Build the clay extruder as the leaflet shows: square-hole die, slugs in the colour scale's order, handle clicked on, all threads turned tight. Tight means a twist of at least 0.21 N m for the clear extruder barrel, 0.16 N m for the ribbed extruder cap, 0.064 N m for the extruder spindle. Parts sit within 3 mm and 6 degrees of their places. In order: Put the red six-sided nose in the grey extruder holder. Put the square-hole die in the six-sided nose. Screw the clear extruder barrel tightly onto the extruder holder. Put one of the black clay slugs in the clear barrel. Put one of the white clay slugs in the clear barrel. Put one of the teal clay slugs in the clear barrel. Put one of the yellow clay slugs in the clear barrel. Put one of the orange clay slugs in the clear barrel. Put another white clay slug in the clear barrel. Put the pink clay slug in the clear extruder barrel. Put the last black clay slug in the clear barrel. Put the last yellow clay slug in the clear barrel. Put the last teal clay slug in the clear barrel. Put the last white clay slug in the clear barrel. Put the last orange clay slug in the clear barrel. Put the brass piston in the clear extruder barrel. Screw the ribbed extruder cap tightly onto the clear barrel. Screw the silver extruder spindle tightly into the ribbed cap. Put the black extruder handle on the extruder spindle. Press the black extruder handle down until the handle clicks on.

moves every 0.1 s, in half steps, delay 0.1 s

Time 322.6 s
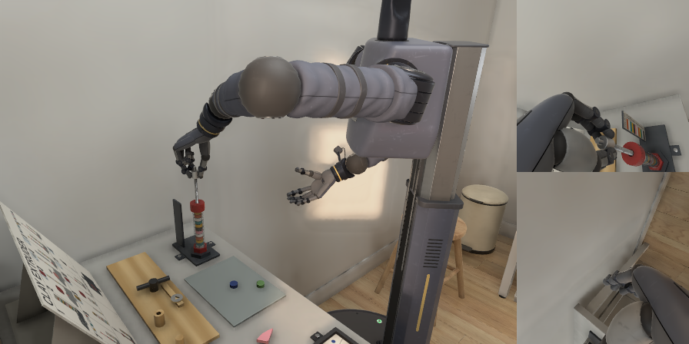C523 R534636553403489478483595527096t515488623i521606624m504606625r487607622l472604602e652582574 L462596481500600499586499449009t516466625i524442625m506441625r491460559l479460554e507526395

L500500500503566499500
L498498499502564501500
L498500499502564501500r500499499l500499499e498540495
L500500500502566501500
L501500498500574500500
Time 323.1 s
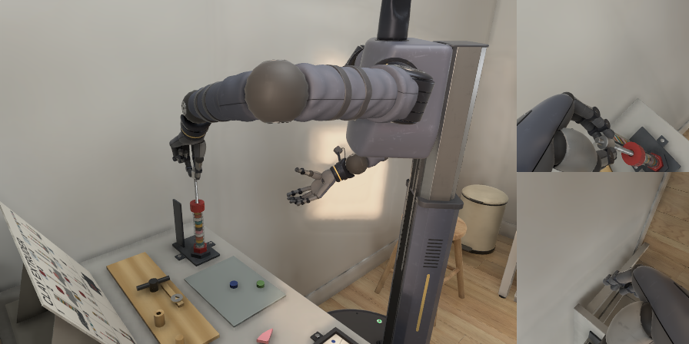C523 R534636553403489478483595527096t515488623i521606624m504606625r487607622l472604602e652582574 L462596481500600500540500409009t516466625i524442625m506441626r490459557l478459552e509529392

L502500501500582500500t499484495r500498499
L502500501500590500500
L502500501500598500500e460526565
L500500500500602500500
L500500500499604502500e457504590
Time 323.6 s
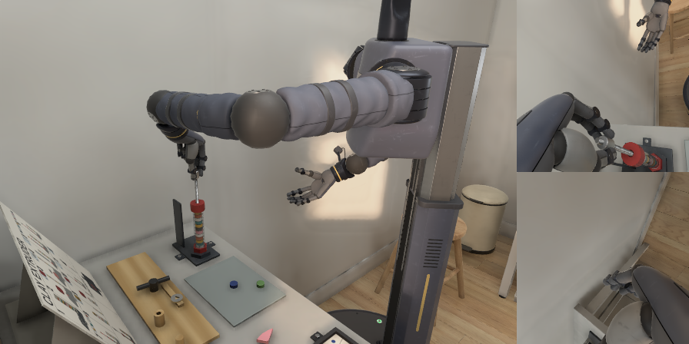C523 R534636553403489478483595527096t515488623i521606624m504606625r487607622l472604602e652582574 L462596481501600500465500407009t515466625i524442625m506441626r490457556l478458551e502540401

L500500500499604502500
L500500500499602502500
L500500500498576499500
L501500498498536499500
hold
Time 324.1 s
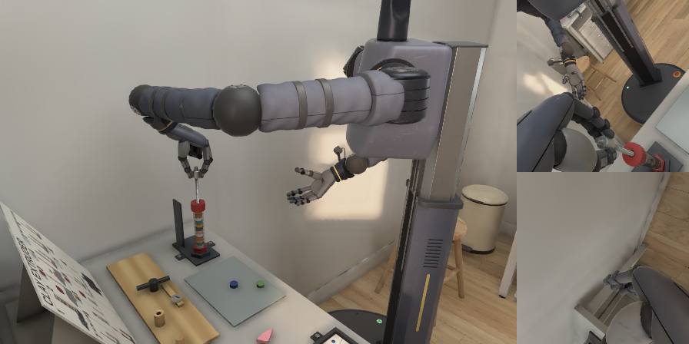C523 R534636554403489478483595527096t515488623i521606624m504606625r487607622l472604602e652582575 L462596481501600501405501468009t515466625i524442625m506441626r490457556l478458551e493541424

hold
hold
hold
Lt499489496i499505498m500506497
L500500500499502502500t500497499i500501499m500502499e499490502
